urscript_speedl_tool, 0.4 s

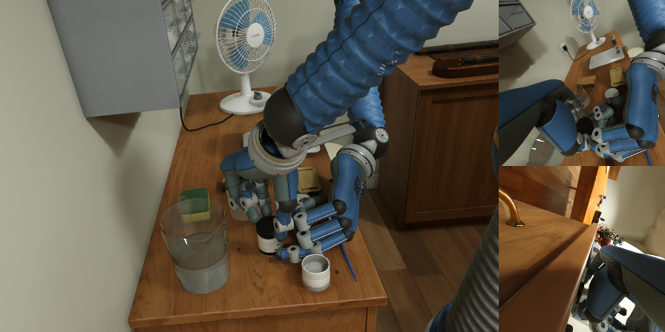R 12 556 656, -94 27 -19, 20 0 -98, 35, tips 27 33 198, 27 117 200, 11 70 120, -19 65 107. L -9 500 649, 0 100 1, 49 1 -87, 48, tips 27 -38 198, 41 -112 200, 11 -112 200, -19 -69 90. Camera 578, -5 50 87, 100 10 0

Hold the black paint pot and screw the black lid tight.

speedl(in_tool([0.002, 0.001, 0.014, 0.00, 0.00, 0.00]), a=5) # right
rq_move(197) # right
set_thumb([0.000, 0.000, 0.000]) # right
set_index([0.000, 0.000, 0.000]) # right
set_middle([0.000, 0.000, 0.000]) # right
set_ring([0.000, 0.000, 0.000]) # right
speedl(in_tool([0.000, 0.001, 0.004, 0.00, 0.00, 0.00]), a=5) # left
rq_move(200) # left
set_thumb([0.003, 0.002, 0.003]) # left
set_index([0.000, 0.000, 0.000]) # left
set_middle([0.000, 0.000, 0.000]) # left
set_ring([0.000, 0.000, 0.000]) # left
